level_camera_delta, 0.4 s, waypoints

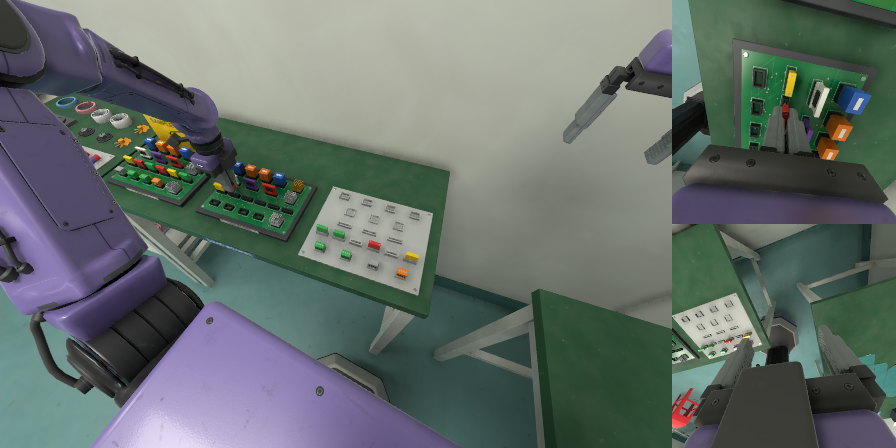R 405 222 304, 0 100 0, 89 0 -46, 94. L -292 486 475, 0 100 0, 35 0 94, 8. Camera 542, 0 82 58, 100 0 0

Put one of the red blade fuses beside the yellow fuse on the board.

R500500500 L500519501500500500492
